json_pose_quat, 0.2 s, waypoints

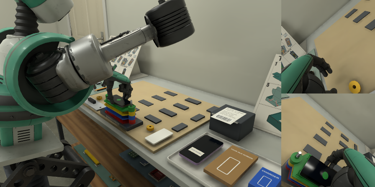R 354 -29 106, 0 0 -100, 100 -2 0, 48, tips 15 13 125, 24 76 125, 7 76 125, -10 42 56, -22 42 51. L 420 263 74, 1 -1 -100, -100 2 -1, 36, tips 15 -21 124, 24 -72 125, 7 -72 125, -10 -40 66, -21 -39 60. Base. Camera -77 -699 437, 59 72 -37, 77 -64 -3
{"right": {"position": [0.354, -0.029, 0.106], "rotation": [0.001, -0.715, -0.699, 0.002], "gripper": 0.048, "thumb": [0.015, 0.013, 0.125], "index": [0.024, 0.076, 0.125], "middle": [0.007, 0.076, 0.125], "ring": [-0.010, 0.042, 0.056], "little": [-0.022, 0.042, 0.051]}, "left": {"position": [0.420, 0.263, 0.074], "rotation": [0.002, -0.700, 0.714, -0.006], "gripper": 0.036, "thumb": [0.015, -0.021, 0.124], "index": [0.024, -0.072, 0.125], "middle": [0.007, -0.072, 0.125], "ring": [-0.010, -0.040, 0.066], "little": [-0.021, -0.039, 0.060]}, "base": [0.000, 0.000, 0.000]}

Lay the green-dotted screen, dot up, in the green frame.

{"right": {"position": [0.354, -0.029, 0.104], "rotation": [0.005, -0.715, -0.699, 0.002], "gripper": 0.033, "thumb": [0.016, 0.026, 0.123], "index": [0.023, 0.070, 0.125], "middle": [0.006, 0.071, 0.124], "ring": [-0.010, 0.042, 0.057], "little": [-0.021, 0.042, 0.051]}, "left": {"position": [0.420, 0.263, 0.075], "rotation": [0.001, -0.697, 0.717, -0.008], "thumb": [0.016, -0.020, 0.125], "index": [0.024, -0.073, 0.126], "middle": [0.006, -0.072, 0.125], "ring": [-0.010, -0.041, 0.065], "little": [-0.020, -0.038, 0.059]}}
